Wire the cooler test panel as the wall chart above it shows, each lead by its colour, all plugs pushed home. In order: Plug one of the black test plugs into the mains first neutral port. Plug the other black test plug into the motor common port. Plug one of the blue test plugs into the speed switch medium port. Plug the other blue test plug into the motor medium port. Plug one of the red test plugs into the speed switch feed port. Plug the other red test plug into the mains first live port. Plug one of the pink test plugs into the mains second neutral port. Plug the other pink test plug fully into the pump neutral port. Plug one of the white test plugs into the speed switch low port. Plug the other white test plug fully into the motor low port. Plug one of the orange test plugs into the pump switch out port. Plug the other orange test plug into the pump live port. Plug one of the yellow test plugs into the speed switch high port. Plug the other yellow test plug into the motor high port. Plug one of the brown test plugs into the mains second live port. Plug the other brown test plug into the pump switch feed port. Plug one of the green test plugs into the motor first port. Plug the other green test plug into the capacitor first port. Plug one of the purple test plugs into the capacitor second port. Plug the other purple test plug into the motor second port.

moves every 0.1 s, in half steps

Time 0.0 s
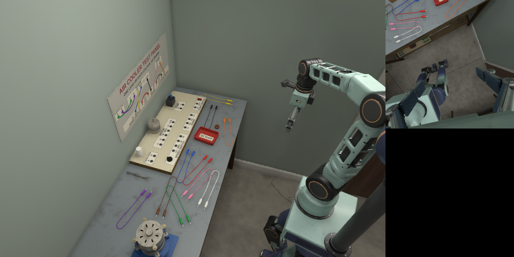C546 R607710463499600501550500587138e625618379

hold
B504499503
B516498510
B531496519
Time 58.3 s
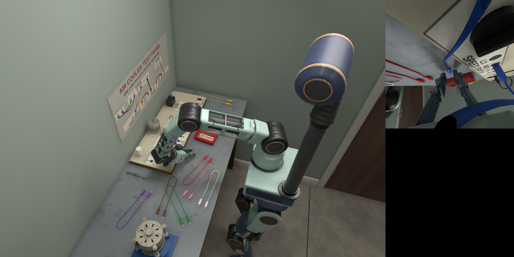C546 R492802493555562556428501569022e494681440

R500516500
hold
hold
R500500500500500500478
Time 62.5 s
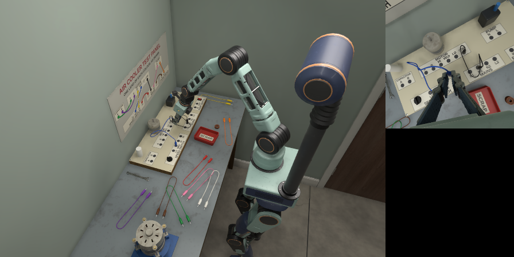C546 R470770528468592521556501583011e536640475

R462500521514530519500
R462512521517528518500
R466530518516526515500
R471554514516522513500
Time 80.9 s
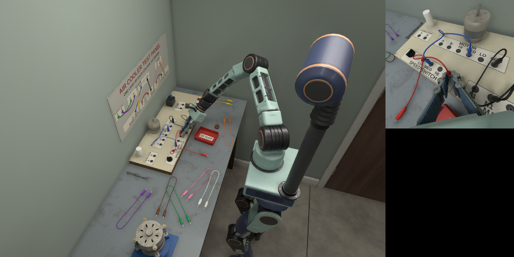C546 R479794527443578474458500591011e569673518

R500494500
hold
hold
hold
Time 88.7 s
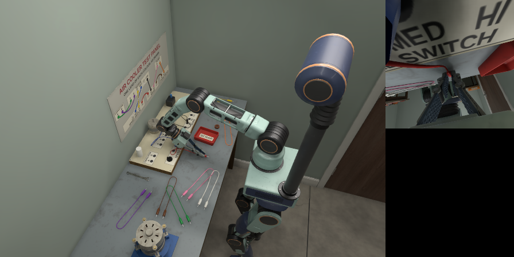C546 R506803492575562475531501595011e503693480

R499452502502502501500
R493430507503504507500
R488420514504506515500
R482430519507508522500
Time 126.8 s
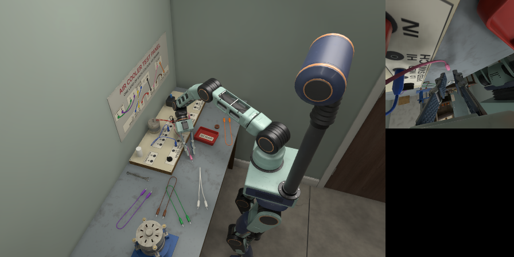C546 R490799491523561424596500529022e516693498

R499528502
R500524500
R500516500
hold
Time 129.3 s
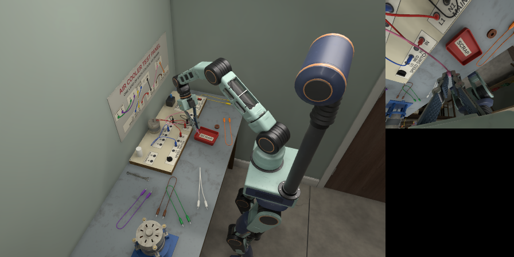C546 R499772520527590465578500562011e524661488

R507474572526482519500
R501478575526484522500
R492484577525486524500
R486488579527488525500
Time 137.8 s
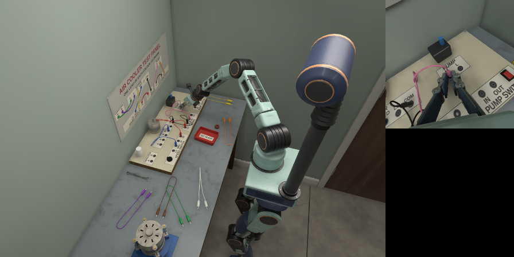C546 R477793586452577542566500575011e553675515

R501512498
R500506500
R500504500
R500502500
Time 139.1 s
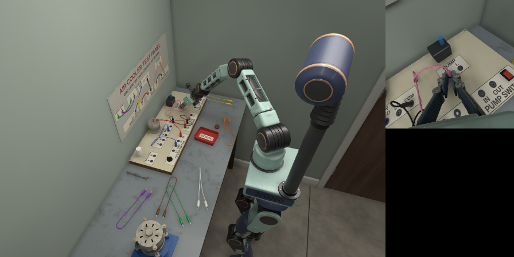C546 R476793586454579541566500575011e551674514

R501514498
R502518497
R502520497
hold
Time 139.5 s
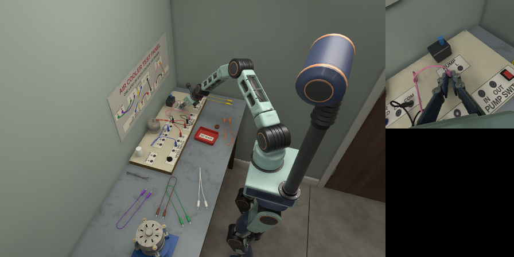C546 R476793586453578542566500575011e552675515

hold
R501522498
R500522500
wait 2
R500524500
R499528502
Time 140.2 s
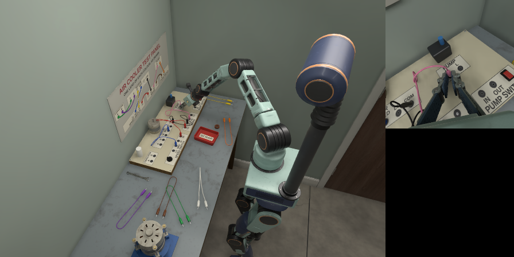C546 R476793586453578542566500575011e552675515

R498530503
R496532502
hold
hold
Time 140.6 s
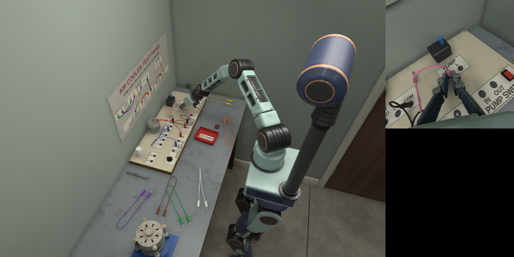C546 R476793586453578542566500575011e552676515

R499516502
R500506500
R501504498
R501504498498500499510
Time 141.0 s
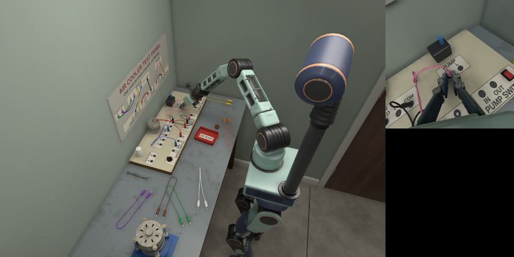C546 R476793586454579541566500575011e551675515

R501504498498500499507
hold
hold
R499498502
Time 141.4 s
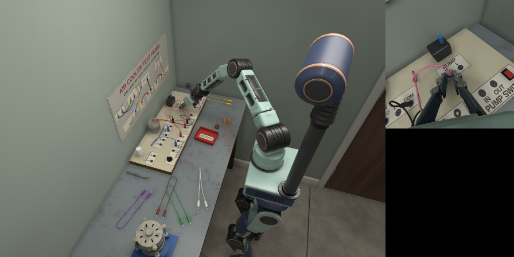C546 R476794586454579540566500575018e551675514

R499490502
R500482500
R501478498
R501480498
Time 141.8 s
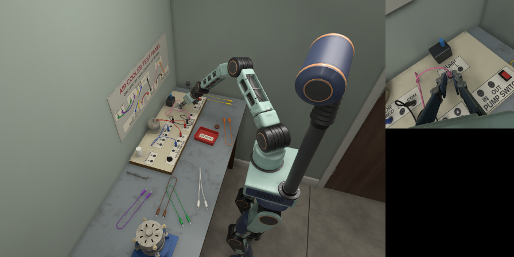C546 R476790586454579540566500575018e551672513

R500488500
hold
hold
R500502500500500500482
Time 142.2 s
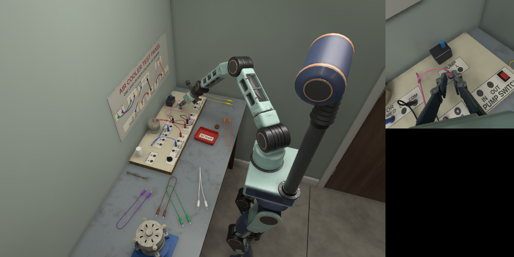C546 R476789586454579540566500575018e551671513

hold
hold
hold
hold
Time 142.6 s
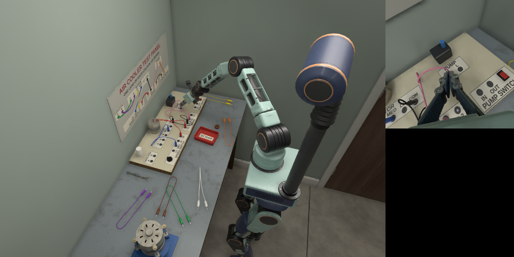C546 R477788586454579540566500575002e551671513

hold
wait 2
R500502500
R500500500500500500510
R496494502
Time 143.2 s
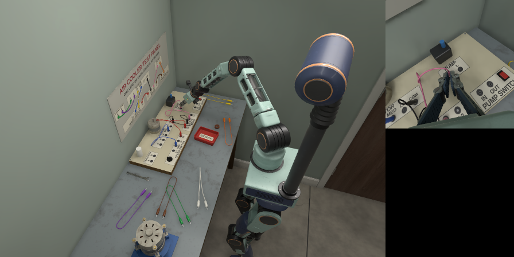C546 R477788586454579540566500575011e551671513

R492486509
R488484511
R487492508500500500492
R491502506
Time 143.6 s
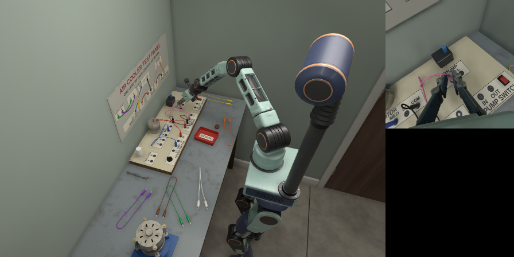C546 R474786588454579540566500575014e549670512

R497508505
R501508503
hold
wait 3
R499510502
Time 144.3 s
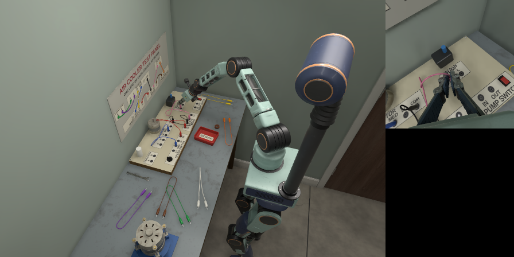C546 R474786588454579541566500575006e549671512

R499514502
R499518502
R500522500498500499495
R500526500
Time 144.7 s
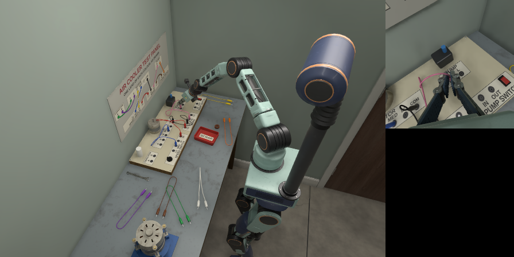C546 R474787588453579541566500575007e549672512

R501530498
R501532498
R501534498
R500536500
hold
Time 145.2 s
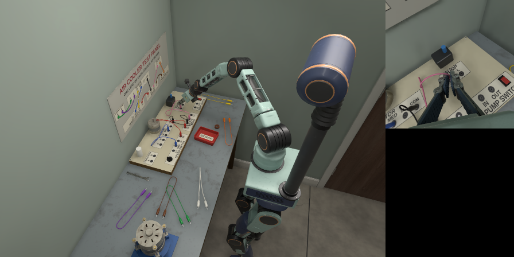C546 R474787588453578542566500575005e550672513

hold
R501538498
hold
R504538498
hold
R505538496
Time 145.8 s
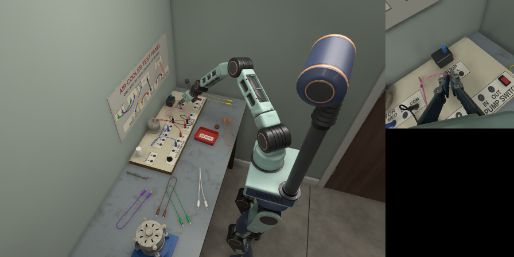C546 R474787588453578542566500575005e550672513

hold
R505538496
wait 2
R500538500
R499538502
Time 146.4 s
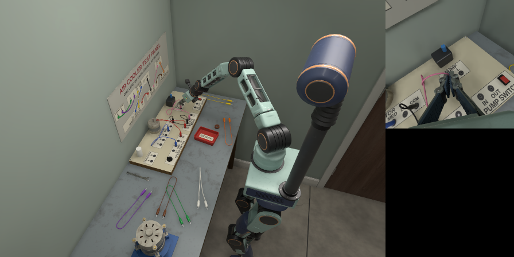C546 R475787588453578542566500575002e551672513

R496538502
R495538504
R494538506
hold
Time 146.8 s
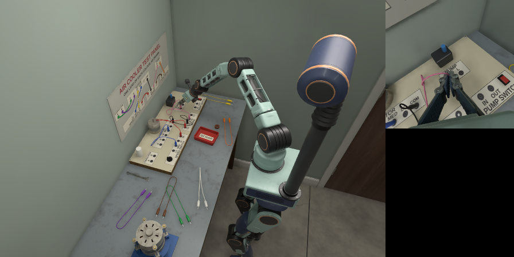C546 R475787588453578541566500575002e550672513

R493538507
hold
R490538508
R489538509
hold
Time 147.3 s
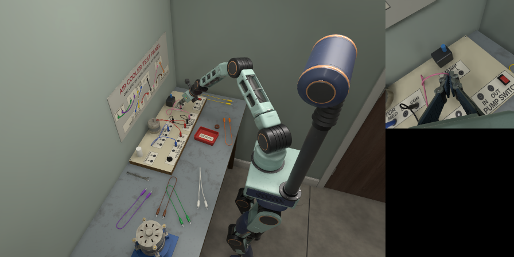C546 R475787588453579541566500575002e549672513

hold
R492540509
R493544507
R493546507
R493548507
hold
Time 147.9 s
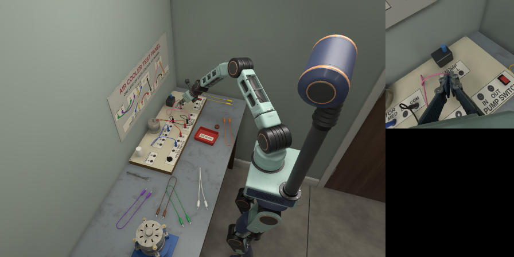C546 R475787588453578541566500575002e550672513

R493550507
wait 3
R494538506
R496524502
R499514502
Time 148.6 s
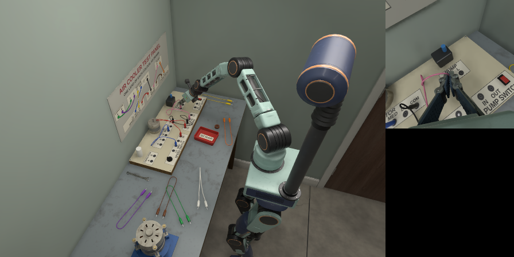C546 R475787588453578541566500575002e550672513

R500506500498500496516
R500504500
R499504502500500500500
hold
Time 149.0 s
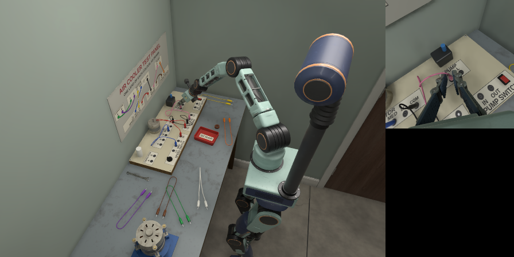C546 R475787588454579540566500575022e549671512

hold
R501500498
R502502497
R505510496
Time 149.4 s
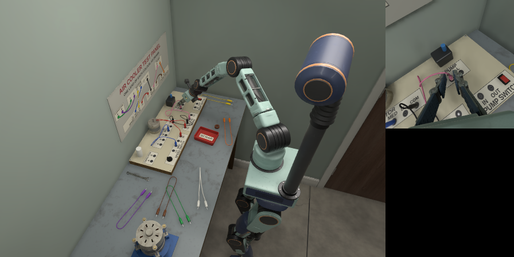C546 R475787587454579540566500575022e550671512

R505520496
R505524496
R505520496
R505516496
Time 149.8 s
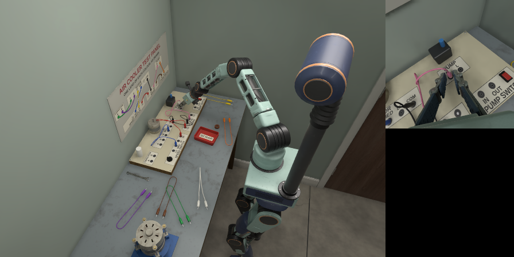C546 R476791587454579540566500575022e551673514

R502512497
hold
hold
R500500500500500500478
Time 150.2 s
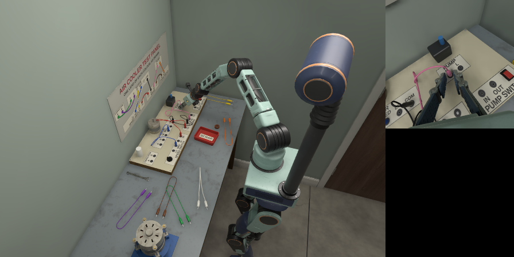C546 R476793586454579540566500575022e551674514

hold
hold
hold
hold
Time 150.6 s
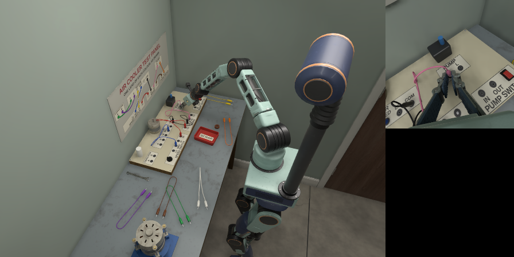C546 R476793586454579540566500575011e551674514

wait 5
R500498500
hold
hold
R502494501
R502488501
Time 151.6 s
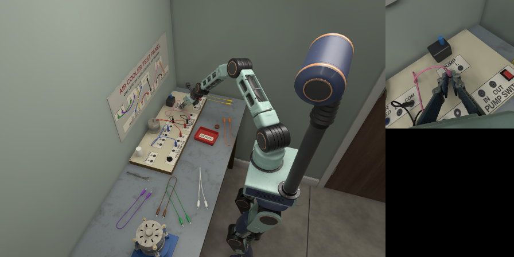C546 R476793586454579540566500575011e551674514

R502482501
R502476501
R502480501
R501488498
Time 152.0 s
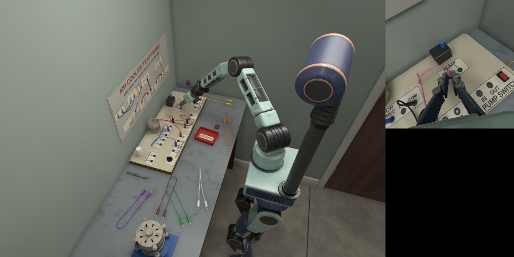C546 R477788587454579541566500575011e551671513

R499494497
hold
hold
hold
R500506500502500504500
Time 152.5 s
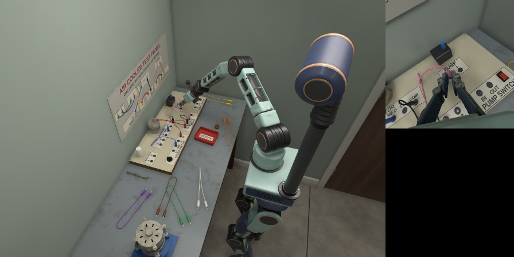C546 R477788586454579540566500575011e551670512

R500512500504500505500
R500514500504500505500
R500510500
R501512498
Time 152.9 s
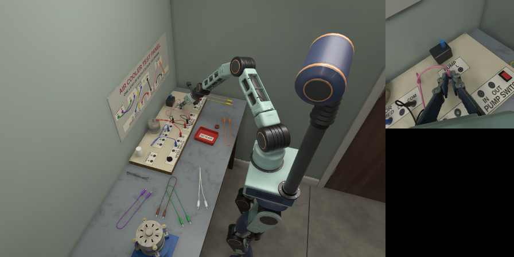C546 R476790586452577542566500575011e554673515

R500512500
hold
hold
R500512500
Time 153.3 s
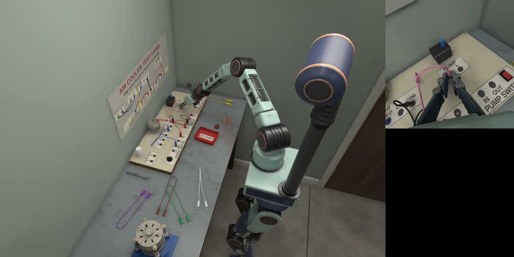C546 R477791586452577542566500575011e554674515

R501520498
R502524497
R504524498
R505526496
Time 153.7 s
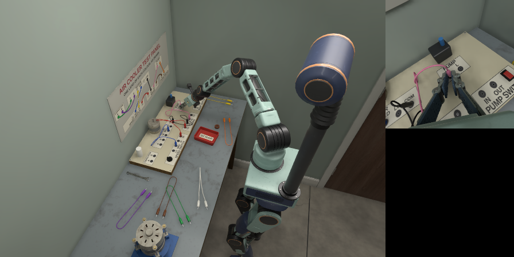C546 R477793586451576543566500575011e555676516

R505530496
R505532496
R506534494
R505534496
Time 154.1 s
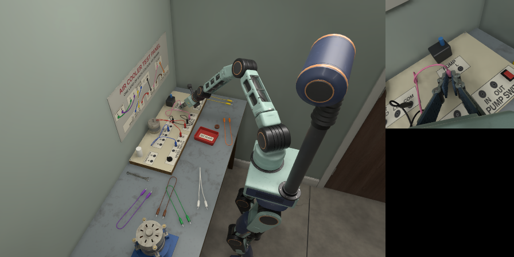C546 R477793586450575544566500575011e556677517

hold
R501522498
hold
hold
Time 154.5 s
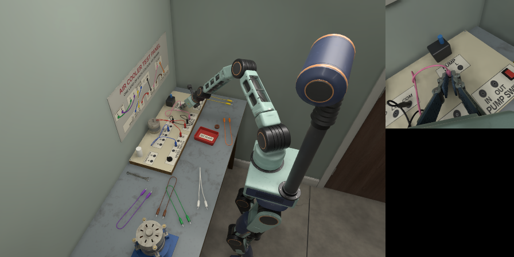C546 R477795586451575544566500575011e556677517

hold
R501512498
R500504500
R500498500
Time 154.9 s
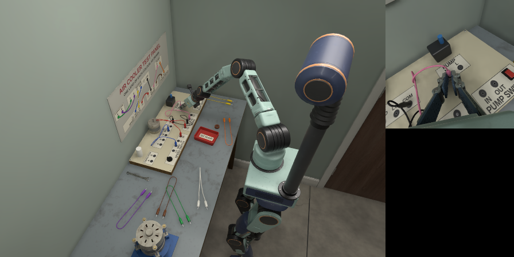C546 R477794586451576543566500575011e555677516

R499496502
R499494502
hold
hold
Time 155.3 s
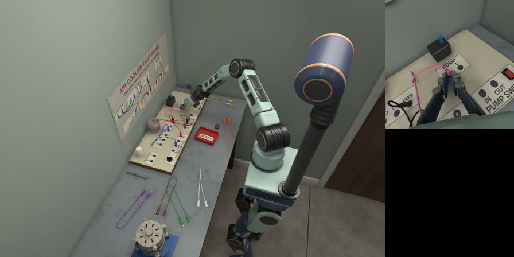C546 R477794586452577542566500575011e554676516

R500496500500500500511
hold
hold
hold
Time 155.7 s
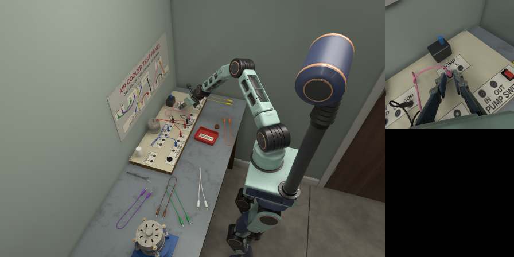C546 R477794586452577542566500575022e554675516

R504490498
R507466493
R512444489
R514432486
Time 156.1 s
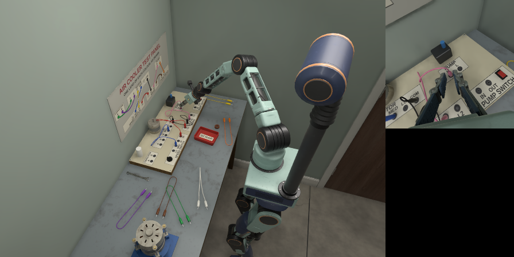C546 R479785584452577542566500575022e555669514

R517428478498502499500
R523432462496504495500
R525446440491508492500
R526464417487512487500
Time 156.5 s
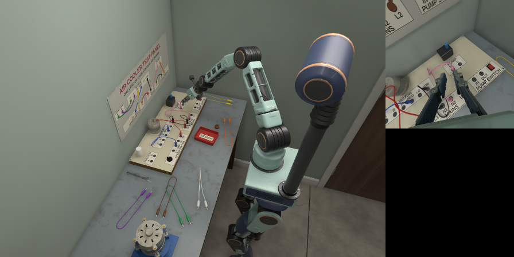C546 R484772574457580541569501572022e555654503

R531478403483516482522
R530482400483518482500
R530484400482518483500e432452393
R530486397481520482500e438464394
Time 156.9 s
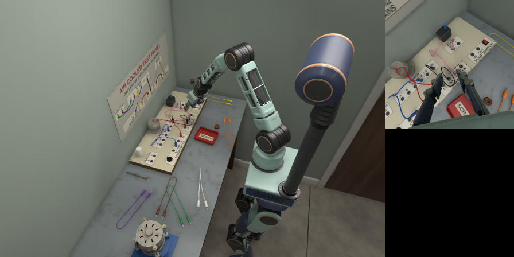C546 R490768553471589535578501563044e543640483

R525490394478520483500e448472401
R525496394478522483500e455482412
R523502393476522482500
R519506395475522483500
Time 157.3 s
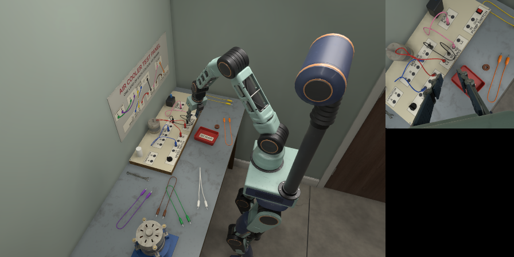C546 R495767530486596522587501549044e535635464

R516508393474522485500
R517512391474522485500
R513514393474522485500
R511516397473524487500
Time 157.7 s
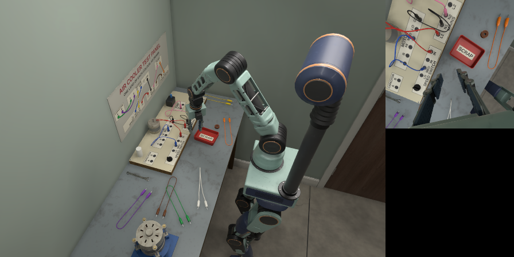C546 R498769507498600505594500534044e531634454

R509518396471524490500
R508520395471522493500
R506520396471522493500
R505518398470524495500
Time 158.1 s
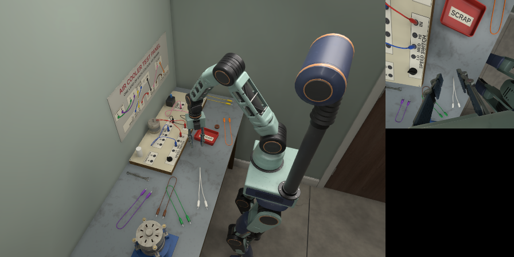C546 R500773484503599484599500517044e530635452

R508518397472524496500
R508518397472522498500
R506518396469522499500
R507518399469524499500
